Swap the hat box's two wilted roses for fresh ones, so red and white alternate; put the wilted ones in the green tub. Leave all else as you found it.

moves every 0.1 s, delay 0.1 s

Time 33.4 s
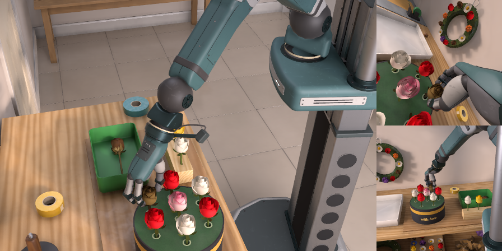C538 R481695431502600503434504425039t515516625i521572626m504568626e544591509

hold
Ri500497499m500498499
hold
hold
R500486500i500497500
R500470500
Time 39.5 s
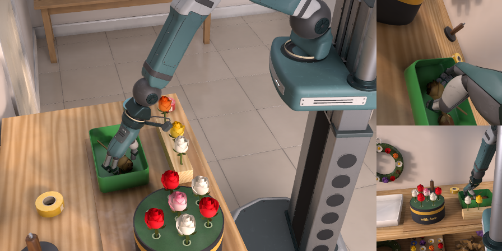C538 R457729493497597526431517430051t516513624i521579625m504578625e523601525

R500471500
R504459500499501500500
R510455499498502500500
R519457498497503500500
R527459497496504499500
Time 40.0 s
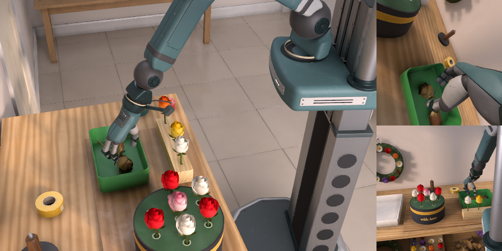C538 R460711492497597524430515431051t515514624i521580625m504579626e533587530

R532462497495505499500
R535465497494506499500
R538467496493506499500
R540469496493506499500
R543475495493506498500
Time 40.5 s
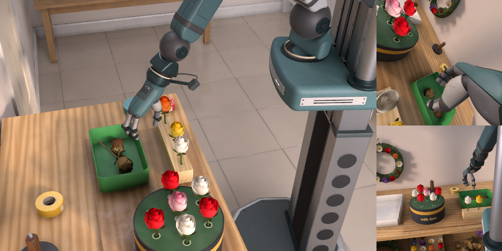C538 R479691490500599513423508437051t515514624i521580625m504579626e553571536

R545481495492506498500
R536491496494504498500
R521502497496502499500
R508507498
R502506498
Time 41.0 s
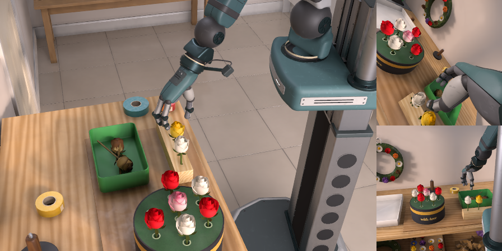C538 R496686488502600502419503442051t515514624i521580625m504579626e563566540

R501503499500500499500
hold
hold
R502515500
R505529501
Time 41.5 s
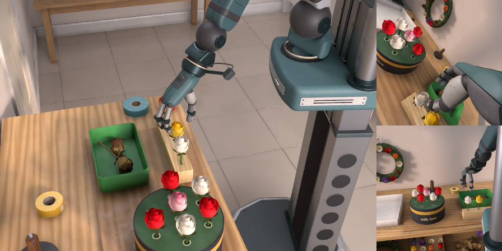C538 R496688488503600502419503442051t515514624i521580625m504579626e561567539

R504531501
R502526500
R502523501
R501520501
R500513500
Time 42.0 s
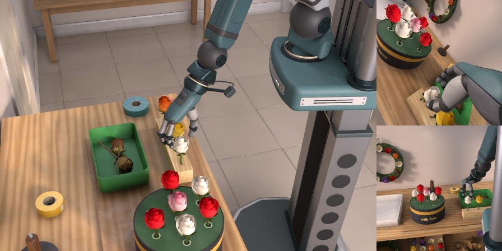C538 R498703488503600502419504442051t515514624i521580625m504579626e552573532

hold
hold
Rt500505500i500495500m500494500
hold
Rt500505500i500495500m500494500
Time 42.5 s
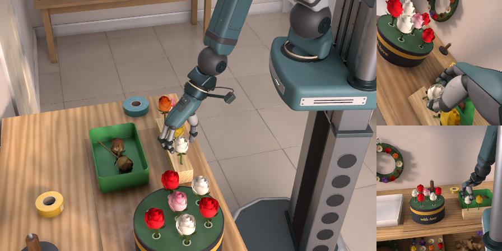C538 R498705488503600502419504442046t515516624i521577626m504576626e551573531

Rt500504500i500495500m500494500
Rt500504500i500495500m500494500
Rt500499500i500495500m500499500
Ri500495500m500500499
Ri500494500
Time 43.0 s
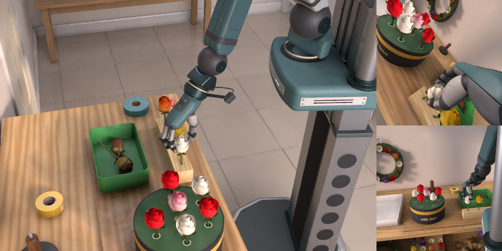C538 R498705488503600502419504442037t515518625i521570626m504571626e551573531

Rt500502500i500499500m500498500
Rt500506499i500499499m500497499
Rt500507499
Ri499498499
Rm500498500
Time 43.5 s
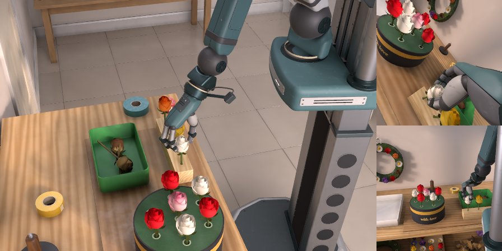C538 R498705488503600502419504442035t515519624i522569625m504570625e551573531

Ri500497500
hold
R500497500
R500486500
R500473500
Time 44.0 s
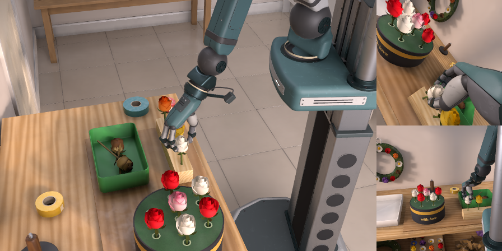C538 R498704488503600502419504442034t515520624i521568625m504569625e553572533

R500461498500499500500
R499453494
R495452484500497500500
R492456473500496500500
R490462464500495500500
